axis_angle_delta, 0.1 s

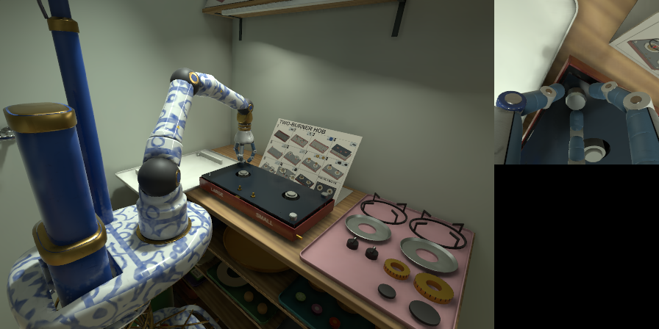R 564 167 90, 1 0 -100, 2 -100 0, 35, tips 0 -25 146, 22 13 147, -22 13 147. Base. Camera -230 -605 527, 67 63 -38, 70 -72 4

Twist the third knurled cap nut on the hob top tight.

position: 0.0 0.0 0.1; rotation: -0.02 0.01 1.00 25.2; gripper: 3.5; thumb: 0.0 0.0 0.0; index: 0.0 0.0 0.0; middle: 0.0 0.0 0.0
base: 0.0 0.0 0.0
